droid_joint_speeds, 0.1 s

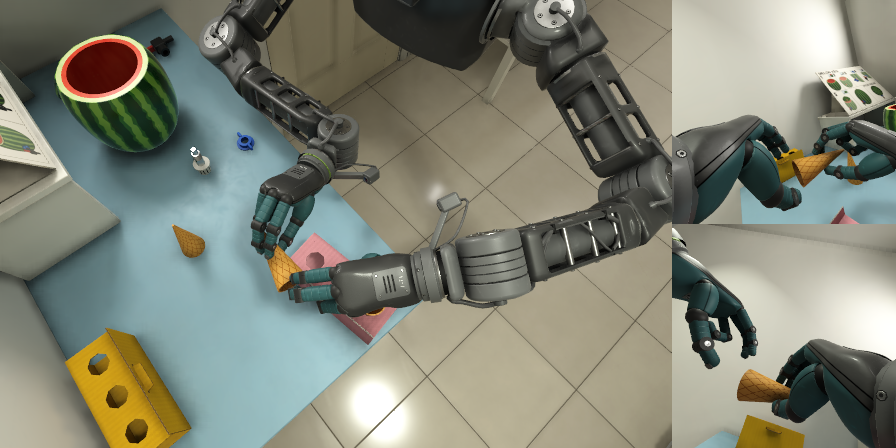R joints 66 7 -79 96 -31 -76 97, 621 132 195, 87 25 -44, 48 -14 87, 20, tips 15 29 124, 24 66 125, 6 63 125, -10 43 55. L joints 64 64 -50 100 104 -39 0, 620 223 227, 24 -58 -78, -78 36 -51, 54, tips 15 -12 124, 24 -81 125, 7 -82 125, -10 -40 66. Torso joints 256. Base. Camera 718 328 745, -31 -25 -92, -63 78 1

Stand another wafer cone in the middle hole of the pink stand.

[-0.01, -0.04, 0.01, -0.04, -0.03, 0.00, 0.06, 0.95, 0.000, 0.000, 0.000, 0.000, 0.000, 0.000, 0.000, 0.000, 0.000, 0.000, 0.000, 0.000, -0.05, -0.15, 0.07, -0.22, 0.24, -0.01, -0.04, 0.43, 0.000, 0.000, 0.000, 0.000, 0.000, 0.000, 0.000, 0.000, 0.000, 0.000, 0.000, 0.000, 0.001, 0.000, 0.000, 0.00]
